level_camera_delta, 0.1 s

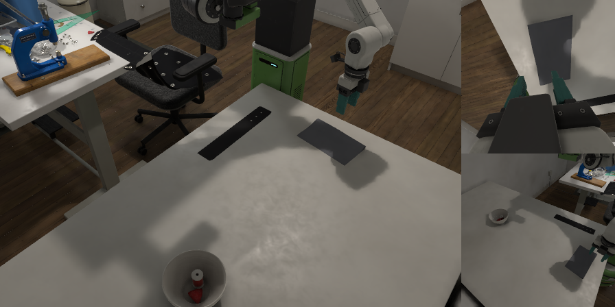R 377 761 1010, 0 100 1, -73 1 -68, 53. Camera 1690, 0 70 72, 100 0 0

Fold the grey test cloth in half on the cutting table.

R500489500500500500540
